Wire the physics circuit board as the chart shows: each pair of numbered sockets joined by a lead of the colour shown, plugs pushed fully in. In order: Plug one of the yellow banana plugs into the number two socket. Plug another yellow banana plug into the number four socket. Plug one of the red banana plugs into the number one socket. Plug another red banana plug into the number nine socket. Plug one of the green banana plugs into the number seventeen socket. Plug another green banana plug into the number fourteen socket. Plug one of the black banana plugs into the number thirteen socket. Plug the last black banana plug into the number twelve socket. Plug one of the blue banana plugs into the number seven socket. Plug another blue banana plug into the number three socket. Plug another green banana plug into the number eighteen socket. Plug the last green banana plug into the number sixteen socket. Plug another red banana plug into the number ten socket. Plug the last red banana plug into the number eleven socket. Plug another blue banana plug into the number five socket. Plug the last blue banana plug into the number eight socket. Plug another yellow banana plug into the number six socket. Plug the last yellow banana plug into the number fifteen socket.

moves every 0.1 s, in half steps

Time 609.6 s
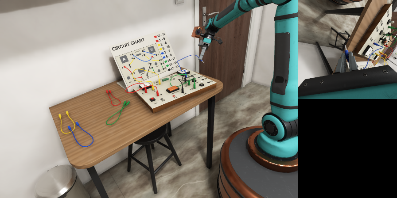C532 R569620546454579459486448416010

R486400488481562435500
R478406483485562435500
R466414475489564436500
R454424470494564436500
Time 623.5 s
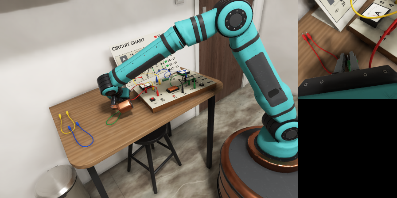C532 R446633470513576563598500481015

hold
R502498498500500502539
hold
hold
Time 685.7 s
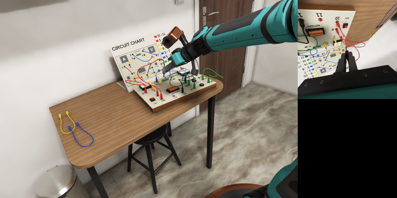C532 R505589450431559542438482424009

R564600531530486470500
R540620520518488476500
R524626509511490483500
R511608502505494489500
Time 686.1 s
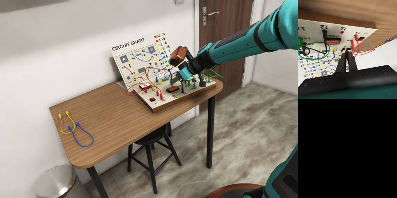C532 R511609454436563544442499418009

R506582500
R503546497
hold
hold
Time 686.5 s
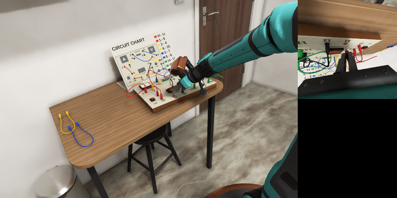C532 R512617454437564544443500418009

hold
hold
hold
hold
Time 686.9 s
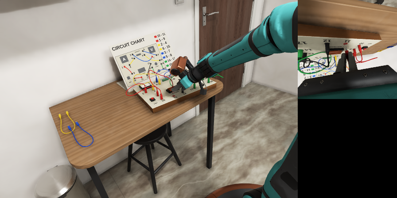C532 R512617454437564544443500418009

R499498499
hold
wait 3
R501500499
R501504499
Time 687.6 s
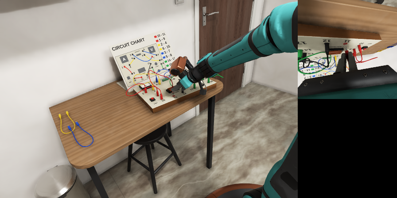C532 R512617454437564544443500418009

R501506499
R501508499
R500510497
R500514497
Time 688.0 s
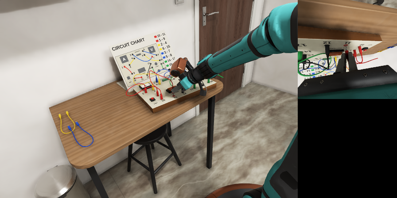C532 R512619454437564544443500418009

R500518497499500499500
R501522499497500497500
R501524499497500494500
R500526497
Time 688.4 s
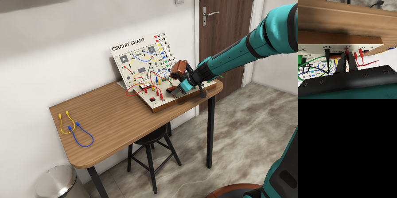C532 R512622454437565544443500418010

R501520499499500499500
R501516499501500501500
R501504499
R500496497500500500500
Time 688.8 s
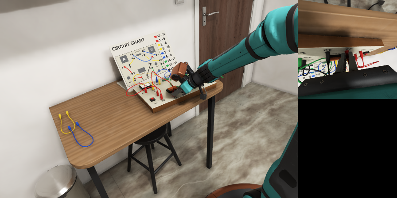C532 R512624453437563544443500418010

hold
R499496499500500500500
hold
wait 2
R501500499
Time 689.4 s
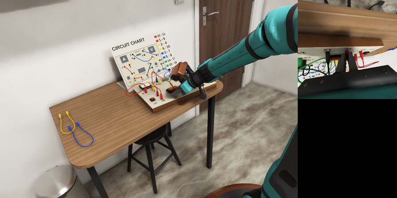C532 R512624453437564544443500418010

R501504499
hold
hold
R499502499
R499498499499500499510
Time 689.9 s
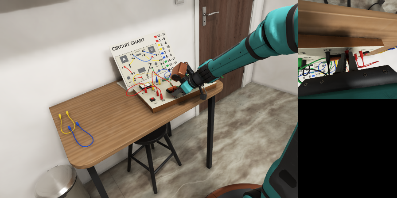C532 R512624453437563545443500418010

hold
hold
R501496499
R504492496
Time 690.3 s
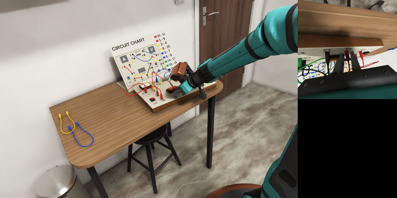C532 R512624453437564544443500418020

R518474486
R533450476
R551418465
R557390458
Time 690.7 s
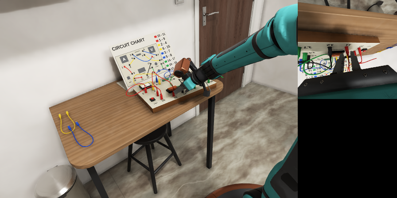C532 R516617450437564544443500418020

R556372459494500492500
R546362464488500484500
R540358471480500471500
R536360476477500466500
